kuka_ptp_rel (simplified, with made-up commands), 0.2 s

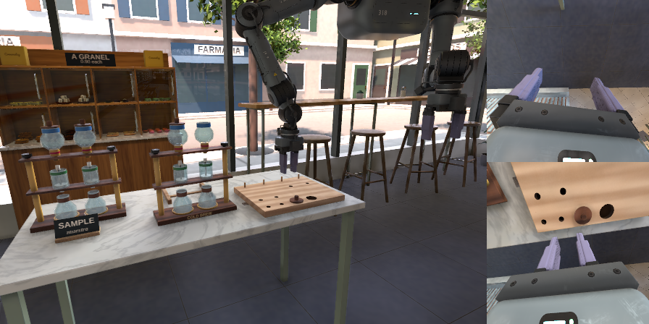R joints -11 74 -57 101 -23 -26 78, 141 -445 885, 0 0 -100, -23 97 0, 34. L joints 9 -7 -39 89 -2 -101 41, 389 -50 1033, 0 0 -100, 0 100 0, 94. Torso joints 689. Base. Camera 1110 -818 1181, -95 20 -25, 21 98 -2

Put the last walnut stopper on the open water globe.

R: PTP_REL {A1 -0.26, A2 -6.61, A3 -1.41, A4 -4.06, A5 2.68, A6 -2.77, A7 -3.40}
